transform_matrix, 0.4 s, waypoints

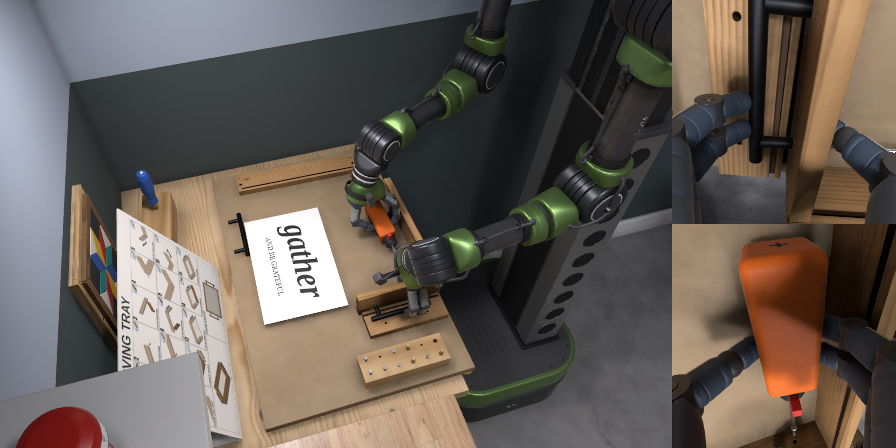R 412 -16 905, -30 12 -95, -95 -6 29, 35, tips 0 -24 143, 12 28 147, -12 29 147. L 423 200 901, 0 1 -100, 2 -100 -1, 45, tips 0 31 145, 12 -31 146, -12 -31 146. Base. Camera 734 798 1951, -16 -62 -77, -96 28 -3
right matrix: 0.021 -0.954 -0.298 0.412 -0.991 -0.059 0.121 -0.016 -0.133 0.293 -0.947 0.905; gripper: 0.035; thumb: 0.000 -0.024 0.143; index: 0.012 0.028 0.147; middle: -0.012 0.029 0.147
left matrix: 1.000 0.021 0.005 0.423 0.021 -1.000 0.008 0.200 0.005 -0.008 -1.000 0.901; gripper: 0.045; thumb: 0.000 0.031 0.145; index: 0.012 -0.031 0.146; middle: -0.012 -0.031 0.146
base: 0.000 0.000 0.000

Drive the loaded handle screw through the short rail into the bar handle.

right matrix: 0.012 -0.954 -0.299 0.413 -0.989 -0.055 0.135 -0.011 -0.145 0.295 -0.945 0.907; gripper: 0.020; thumb: 0.000 0.010 0.126; index: 0.012 -0.004 0.134; middle: -0.012 -0.003 0.135
left matrix: 1.000 0.021 0.002 0.422 0.021 -1.000 0.000 0.200 0.002 0.000 -1.000 0.895; gripper: 0.030; thumb: 0.000 0.002 0.134; index: 0.012 -0.006 0.138; middle: -0.012 -0.007 0.139
